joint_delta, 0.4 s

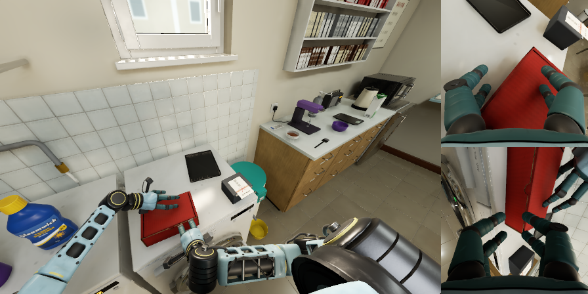R joints 6 27 -61 127 -24 -86 64, 393 -67 95, 72 -2 -70, 70 1 72, 25, tips 19 -21 131, 19 20 131, -19 20 131, -19 -21 131. L joints 50 11 -57 53 89 -53 52, 584 -42 81, 14 -74 -66, -83 -45 33, 84, tips 18 50 131, 19 -50 131, -19 -50 131, -19 53 131. Torso joints 811. Base. Camera 127 -44 675, 68 -41 -60, -51 -86 0

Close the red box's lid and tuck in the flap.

R440861607605636754579501t500501500i500501500m500501500r500501500 L507484503463507495460497t500494500i500506500m500506500r500488500 B500500500
